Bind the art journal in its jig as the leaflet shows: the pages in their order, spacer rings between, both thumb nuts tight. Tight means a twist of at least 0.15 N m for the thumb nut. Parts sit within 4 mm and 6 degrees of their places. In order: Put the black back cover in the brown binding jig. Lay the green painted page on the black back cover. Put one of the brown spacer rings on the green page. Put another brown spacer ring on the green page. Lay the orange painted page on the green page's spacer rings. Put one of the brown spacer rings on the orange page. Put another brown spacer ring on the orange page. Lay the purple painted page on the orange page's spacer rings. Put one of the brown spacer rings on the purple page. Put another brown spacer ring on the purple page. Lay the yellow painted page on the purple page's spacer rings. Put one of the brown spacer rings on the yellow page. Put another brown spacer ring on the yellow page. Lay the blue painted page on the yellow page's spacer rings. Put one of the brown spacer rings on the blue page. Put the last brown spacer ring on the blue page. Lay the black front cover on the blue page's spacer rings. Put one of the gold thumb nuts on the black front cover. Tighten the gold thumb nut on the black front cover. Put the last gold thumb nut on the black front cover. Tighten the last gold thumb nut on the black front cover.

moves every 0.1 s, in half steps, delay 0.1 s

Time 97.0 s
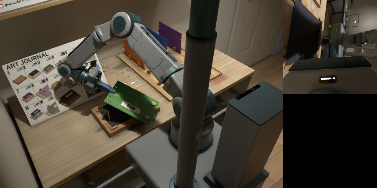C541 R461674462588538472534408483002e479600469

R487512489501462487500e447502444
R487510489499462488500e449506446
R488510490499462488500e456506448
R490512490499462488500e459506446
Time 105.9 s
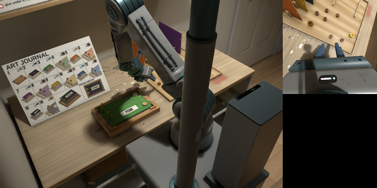C541 R501691506543578544586478454035e484567439

R545530545502514528500
R537524537501512524500
R524516525502508516500
R513508513500504508500
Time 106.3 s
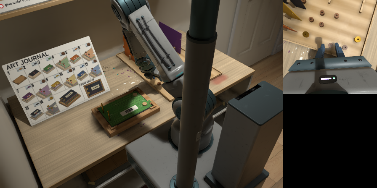C541 R512698516530586541583498444035e487571448

R503502505
R502500502500502502500
hold
hold
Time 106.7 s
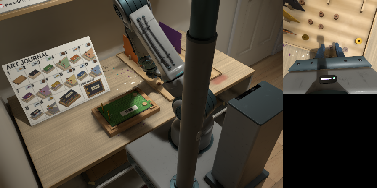C541 R513698517528587541582500443035e488571450

hold
hold
R500508500
R500516500
R500528498
